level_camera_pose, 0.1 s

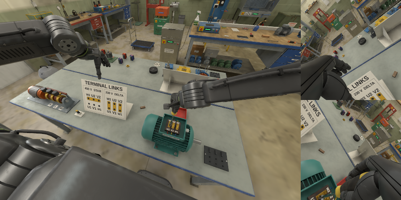R 112 390 275, 3 100 -6, -8 6 100, 21, tips 13 22 105, 17 53 105, 3 59 105, -10 51 102, -23 53 91. L -219 274 412, 0 100 0, -13 0 -99, 81, tips 13 10 103, 18 -89 104, 3 -90 105, -11 -90 102, -24 -88 86. Base. Camera 802, 0 77 64, 100 0 0
R528597319503600494492506600021t500500500i500500500m500500500r500500500l500500500 L445569353500600500487500401081t500500500i500500500m500500500r500500500l500500500 B500500500

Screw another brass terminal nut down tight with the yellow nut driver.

R528597318505600496442506581006t501528490i500487495m501489496r501497499l500499500
